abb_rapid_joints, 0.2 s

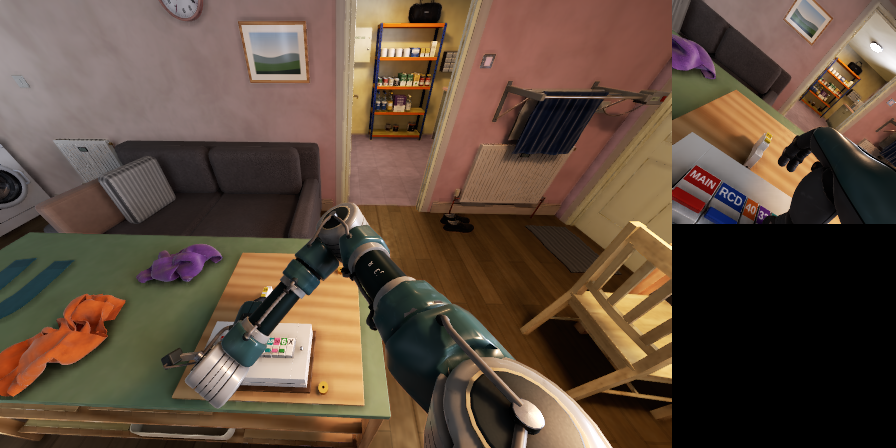R joints 80 24 -114 117 31 -113 139, 477 -84 923, 25 -20 -95, 73 -61 32, 57, tips 11 3 124, 21 75 125, 4 76 125, -10 40 66, -22 39 59. Torso joints 758. Base. Camera 121 -57 1491, 61 -49 -62, -63 -78 0
MoveAbsJ [79.7,24.2,-114.5,117.4,31.4,-112.9,138.7], vmax, fine, tool0;
g_MoveTo 57.4;
Set_thumb [11.1,2.8,123.8];
Set_index [20.7,74.8,124.9];
Set_middle [4.5,75.6,124.7];
Set_ring [-9.8,40.0,66.1];
Set_little [-21.7,38.9,59.3];
Set_torso [757.7];
Set_base [0.0,0.0,0.0];

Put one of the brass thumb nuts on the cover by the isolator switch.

MoveAbsJ [82.4,27.7,-114.9,120.2,32.0,-111.1,137.3], vmax, fine, tool0;
g_MoveTo 29.4;
Set_thumb [15.1,15.8,124.8];
Set_index [14.7,73.8,125.9];
Set_middle [6.5,43.6,74.7];
Set_ring [-9.9,40.1,65.4];
Set_little [-21.1,39.6,58.5];
